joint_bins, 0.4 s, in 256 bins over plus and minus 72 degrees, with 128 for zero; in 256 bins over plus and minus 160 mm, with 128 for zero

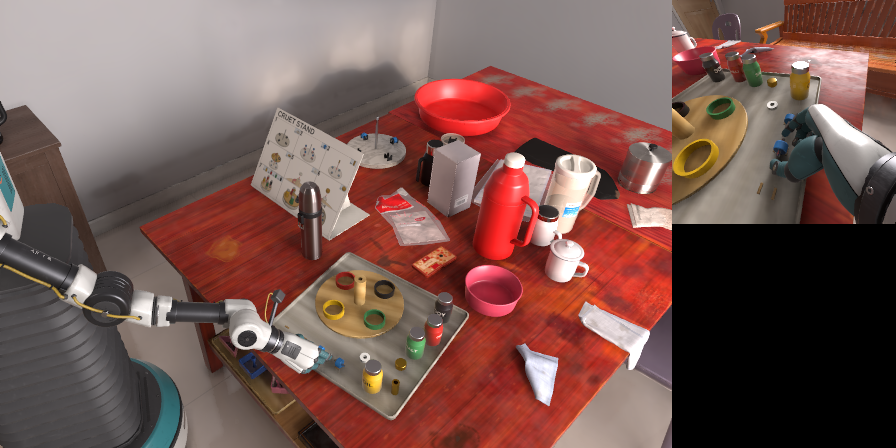R joints 41 12 36 -4 -24 71, 693 -376 23, 54 35 -76, 54 -84 0, 26, tips 15 18 124, 15 76 125, 6 44 74, -10 40 66, -22 39 60. Torso joints 341. Base. Camera 455 -1163 1124, 26 72 -64, 94 -34 0

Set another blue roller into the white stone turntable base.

128 128 128 126 128 130 48 128 132 128 128 123 128 128 128 128 128 128 128 128 128 128 128 128 128 128
